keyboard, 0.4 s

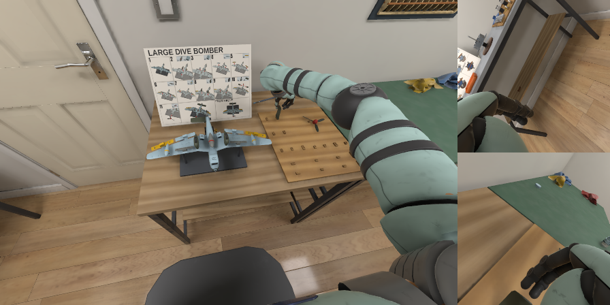R 245 439 591, -3 98 20, 98 0 18, 18, tips 12 24 104, 20 54 105, 5 54 105. L -560 436 -103, 5 98 -21, 100 -5 3, 81, tips 13 10 103, 18 -89 104, 3 -90 105. Base. Camera 1339, 2 80 60, 100 -3 0

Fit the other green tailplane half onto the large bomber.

R> f26 x1
